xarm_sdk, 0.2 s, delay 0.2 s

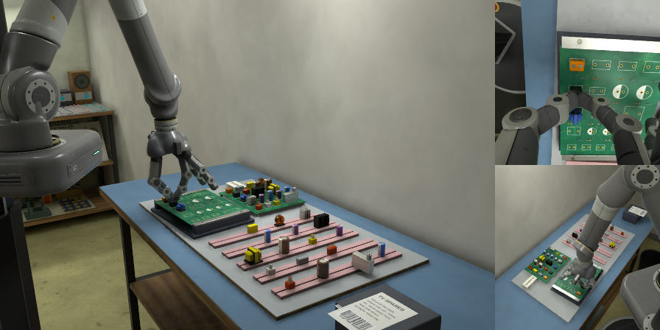R 297 273 880, 2 2 -100, 79 61 3, 0, tips 0 -11 175, 30 110 168, 0 9 179, -30 110 168. Base. Camera 580 -985 1301, -6 96 -27, 100 5 -3
arm.set_servo_cartesian([296.9, 272.7, 880.2, 178.4, 0.0, 127.4])
arm.set_gripper_position(0)
arm.move_thumb(0.0, -10.8, 175.1)
arm.move_index(30.3, 109.8, 168.4)
arm.move_middle(0.0, 8.9, 178.7)
arm.move_ring(-30.3, 109.7, 168.4)
base.move(0.0, 0.0, 0.0)

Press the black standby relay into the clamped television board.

arm.set_servo_cartesian([297.4, 270.7, 889.2, 178.5, 0.0, 127.4])
arm.move_thumb(0.0, -2.7, 171.1)
arm.move_index(30.3, 110.0, 168.2)
arm.move_middle(0.0, -8.2, 169.8)
arm.move_ring(-30.3, 109.9, 168.3)
